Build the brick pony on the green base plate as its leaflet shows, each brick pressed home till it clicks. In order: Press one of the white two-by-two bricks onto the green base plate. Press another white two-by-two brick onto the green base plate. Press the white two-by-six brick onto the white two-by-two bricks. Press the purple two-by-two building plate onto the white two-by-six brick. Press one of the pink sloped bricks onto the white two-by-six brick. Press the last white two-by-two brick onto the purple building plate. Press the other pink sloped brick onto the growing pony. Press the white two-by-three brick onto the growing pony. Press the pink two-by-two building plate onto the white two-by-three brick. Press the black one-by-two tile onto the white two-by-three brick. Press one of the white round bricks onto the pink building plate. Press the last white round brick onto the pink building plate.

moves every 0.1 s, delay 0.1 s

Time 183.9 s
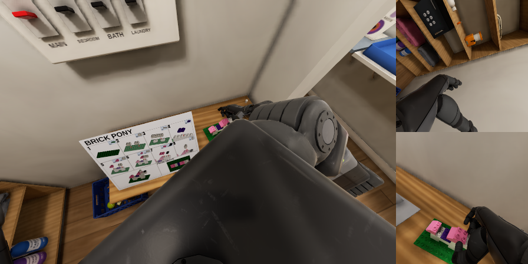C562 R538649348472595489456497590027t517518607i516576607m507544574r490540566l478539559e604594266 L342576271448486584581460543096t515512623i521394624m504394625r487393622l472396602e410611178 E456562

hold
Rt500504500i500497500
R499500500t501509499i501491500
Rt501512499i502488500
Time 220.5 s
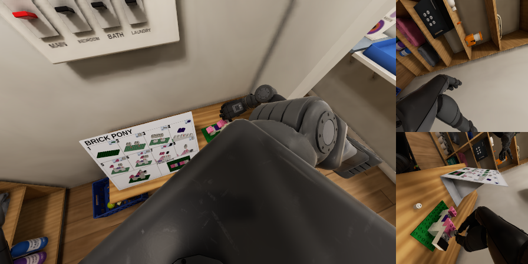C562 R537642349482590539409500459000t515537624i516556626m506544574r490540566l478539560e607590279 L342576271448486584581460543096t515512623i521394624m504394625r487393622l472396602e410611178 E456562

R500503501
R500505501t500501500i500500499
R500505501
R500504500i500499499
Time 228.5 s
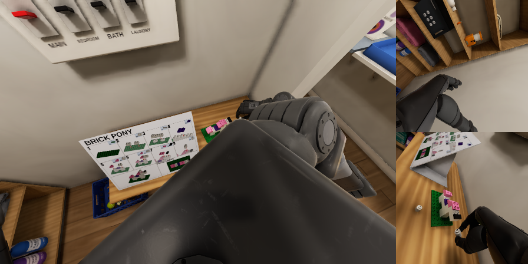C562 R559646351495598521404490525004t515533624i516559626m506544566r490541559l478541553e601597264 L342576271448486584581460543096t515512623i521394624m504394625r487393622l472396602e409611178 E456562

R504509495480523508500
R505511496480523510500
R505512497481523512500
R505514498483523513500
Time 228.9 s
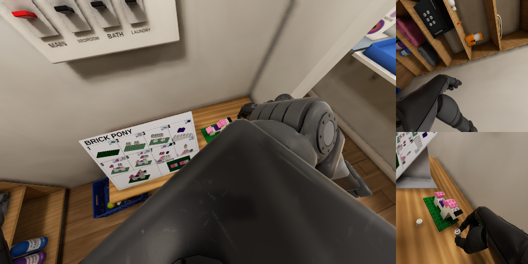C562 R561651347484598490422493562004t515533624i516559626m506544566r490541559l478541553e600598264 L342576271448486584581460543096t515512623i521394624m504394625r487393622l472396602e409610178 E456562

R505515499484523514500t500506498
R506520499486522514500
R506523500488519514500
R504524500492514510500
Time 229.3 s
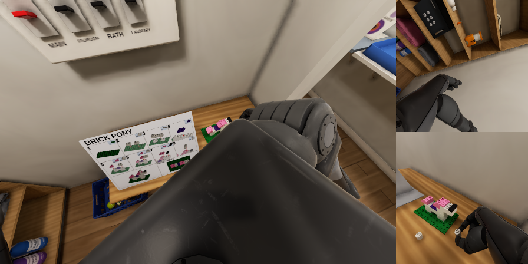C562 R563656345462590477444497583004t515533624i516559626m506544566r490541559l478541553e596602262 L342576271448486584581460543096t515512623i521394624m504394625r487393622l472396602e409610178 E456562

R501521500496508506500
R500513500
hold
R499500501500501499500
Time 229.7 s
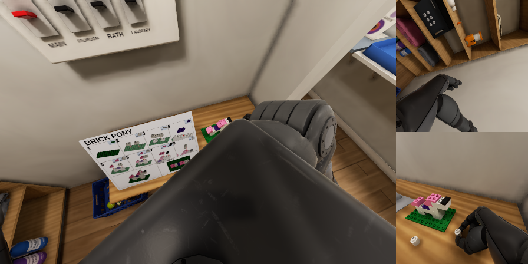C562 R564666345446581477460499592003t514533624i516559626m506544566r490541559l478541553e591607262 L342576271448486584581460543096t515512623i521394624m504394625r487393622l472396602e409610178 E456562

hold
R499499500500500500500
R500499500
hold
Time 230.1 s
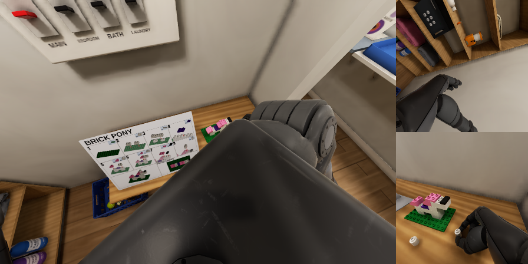C562 R563666345446581477461500592003t514533624i516559626m506544566r490541559l478541553e591607262 L342576271448486584581460543096t515512623i521394624m504394625r487393622l472396602e409610178 E456562

hold
R500502500
R500505500499500500500
R500506500
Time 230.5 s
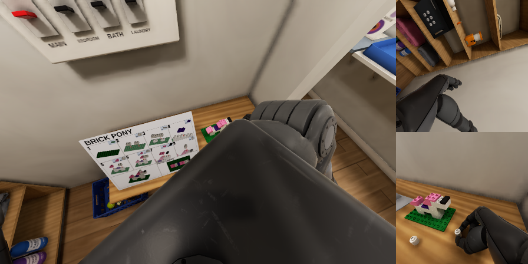C562 R564667345446581477460499592003t514533624i516559626m506544566r490541559l478541553e591607262 L342576271448486584581460543096t515512623i521394624m504394625r487393622l472396602e409610178 E456562

R500505501
R500504501
R499502500t500504499i500496498
R499501500t500501500i500499500
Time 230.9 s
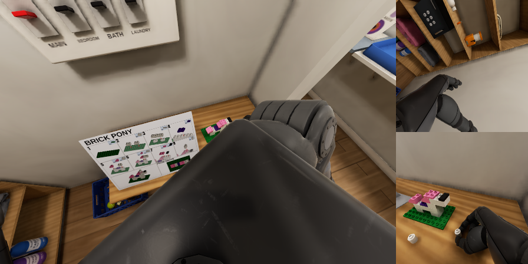C562 R564669345446581477460500592003t514533624i516559626m506544566r490541559l478541553e590608263 L342576271448486584581460543096t515512623i521394624m504394625r487393622l472396602e409610178 E456562

Rt500499500i500501500
Ri500502500
Rt500498500i500502500
Rt500497500i500503500
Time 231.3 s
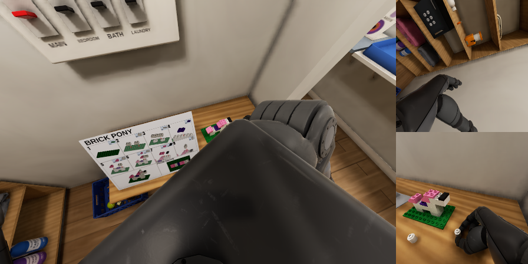C562 R564669345446581477460500592005t514533624i516560626m506544566r490541559l478541553e590608264 L342576271448486584581460543096t515512623i521394624m504394625r487393622l472396602e409610178 E456562

Rt500493500i499506500m500500501r500500501l500500501
Rt500491500i499506500m500500502r500499504l500498503
Rt500491500r500499505
Rt500493500m500500502r500499505l501499503
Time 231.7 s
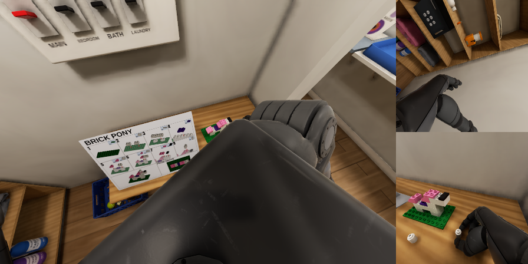C562 R564669345446581477460500592013t515528624i515566626m506544567r490541560l478540554e590608264 L342576271448486584581460543096t515512623i521394624m504394625r487393622l472396602e409610178 E456562

Rm500500502r500500502l501499502
Rt500499501m500500502r500500502l501500502
Rt500502501m500500505r500500502l500500502
Rt500503500i500497499r500500501
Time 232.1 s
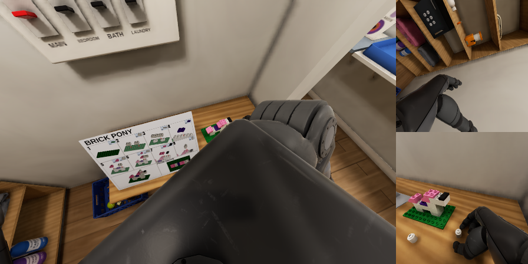C562 R564669345446581477460500592020t515521624i515568626m507544569r490540565l479539558e590608264 L342576271448486584581460543096t515512623i521394624m504394625r487393622l472396602e409610178 E456562

R499499500500500499500t500506499i500495499m500500502
R498497500504500495500t500504499i500497499m500500501
R497496499507500492500t500502500i500501500
R497494499509500490500t500499501i500504501
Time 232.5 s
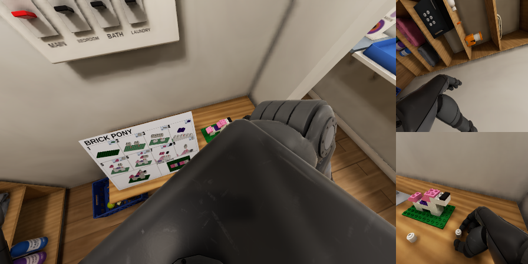C562 R564669345448583478460500592013t515526624i515564625m507544573r490540566l479539559e590607262 L342576271448486584581460543096t515512623i521394624m504394625r487393622l472396602e409610178 E456562

R497494499509500490500i500504501
R498495499507501491500t500499500
R498497500505501494500m500500501
R499499500503500496500
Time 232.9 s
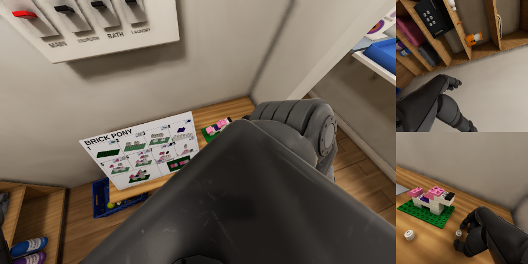C562 R564667345460591488460494592016t515525625i515568626m507544574r490540566l479539559e589606256 L342576271448486584581460543096t515512623i521394624m504394625r487393622l472396602e409611179 E456562

hold
hold
hold
R497500501500500501500
R496501501t500503500i500497500
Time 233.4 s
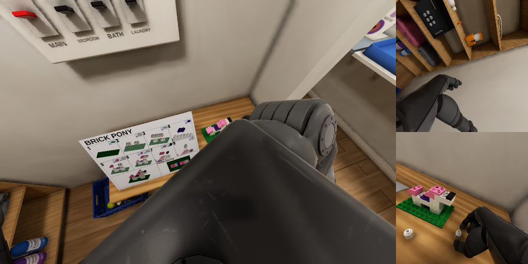C562 R564667345463593491460493591017t515525624i515568626m507544575r490540566l479539559e589606254 L342576271448486584581460543096t515512623i521394624m504394625r487393622l472396602e409610178 E456562

Rt500505500i500494500
hold
R499500501t500504500i500494500
Rt500504500i501494500
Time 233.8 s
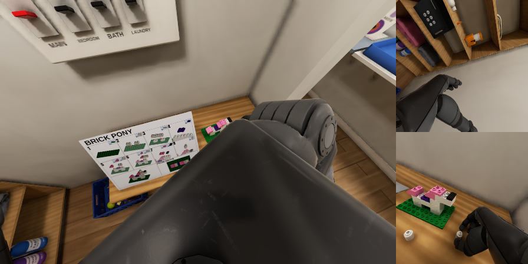C562 R563668345463592491460493591010t515529624i515564626m507544575r490540566l479539559e589607254 L342576271448486584581460543096t515512623i521394624m504394625r487393622l472396602e409610178 E456562

Rt500504500i501494500
Rt500504500i501494500
Rt500503499i500495498
Rt500508497i501490496m500500497r500500498l500500499
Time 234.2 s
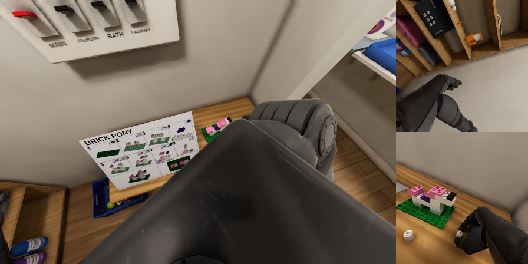C562 R563668345463592491460493591005t515531625i516559626m507544575r490540566l479539559e588607254 L342576271448486584581460543096t515512623i521394624m504394625r487393622l472396602e409610178 E456562

Rt501514495i502486494r500500497l501500497
Rt501516495m500500497
Rt502516495i503487495m500500497r500500497
Rm500500497r500500497l501501498
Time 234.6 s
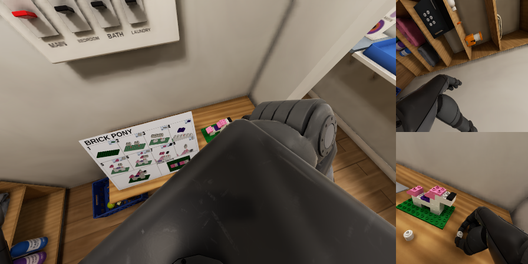C562 R563668345463592491460493591004t515532624i516557625m507544572r490540564l479539557e588607254 L342576271448486584581460543096t515512623i521394624m504394625r487393622l472396602e409610178 E456562

Ri502486495m500500497l501501498
Rm500500497r500500497l500500498
Rm500500497l500500498
Rm500500497r500501497l500500498
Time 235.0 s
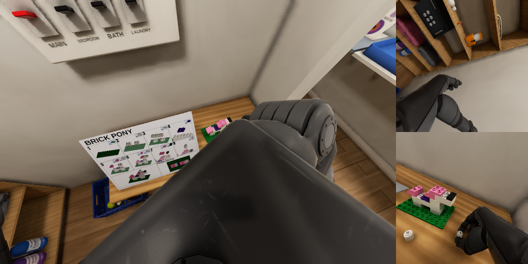C562 R563668345463592491460493591004t515532624i516558625m507544568r491540560l479540554e588607254 L342576271448486584581460543096t515512623i521394624m504394625r487393622l472396602e409610178 E456562

hold
R499498500m500500497l500501498
R499491500r499501498
R500483500
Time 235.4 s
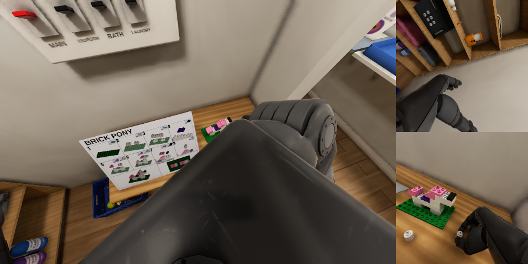C562 R563668345463592491460493591004t515532624i516557625m507544565r491541558l479540552e588607254 L342576271448486584581460543096t515512623i521394624m504394625r487393622l472396602e409610178 E456562

R499473502500497500500m500501499r499501499l500501499
R497465504500494500500
R492458508500487499500
R486455510501481499500
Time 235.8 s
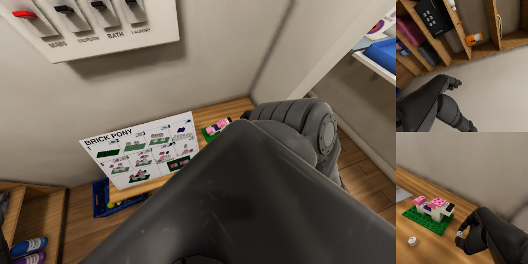C562 R562655346464592489455493589004t515532624i516557625m507545563r490542556l478541551e593603255 L342576271448486584581460543096t515512623i521394624m504394625r487393622l472396602e409611179 E456562

R478460511501479499500
R471470509501480500500
R463481506500480500500
R458489503500480500500
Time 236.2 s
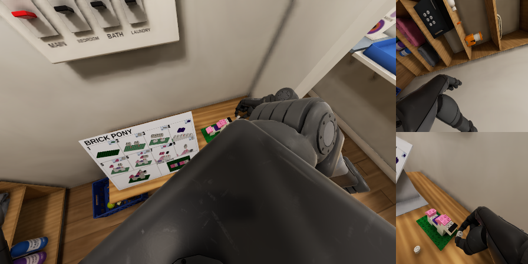C562 R553640349469593481431492572004t515532624i516557625m507545563r490542556l478541551e601598267 L342576271448486584581460543096t515512623i521394624m504394625r487393622l472396602e409610178 E456562

R461494502499478501500
R469497502498477501500
R480501502498480501500
R488504501499486501500
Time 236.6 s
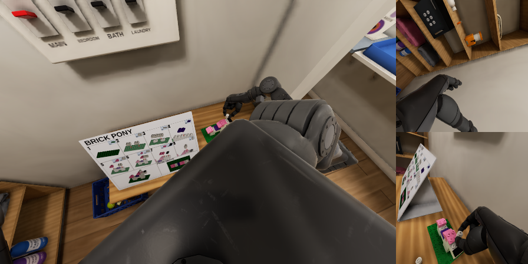C562 R538638350477593470411493546004t515532624i516557625m507545563r490542556l478541551e602597283 L342576271448486584581460543096t515512623i521394624m504394625r487393622l472396602e410611178 E456562

R495503500
R498501500500498500500
R499500500
hold
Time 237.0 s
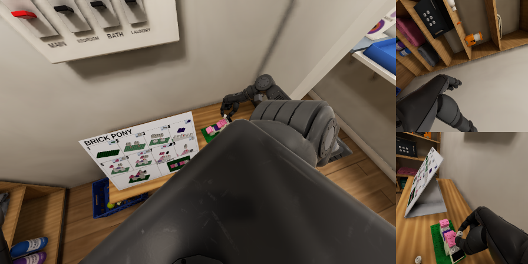C562 R537640350479592467408492538004t515532624i516557625m507545563r490542556l478541551e601597289 L342576271448486584581460543096t515512623i521394624m504394625r487393622l472396602e410610178 E456562

Rt503517495i503484494r500501500
R499503500t503518494i503483493
R499507499500500499500t503519494i503482493
R499509499
R499508500
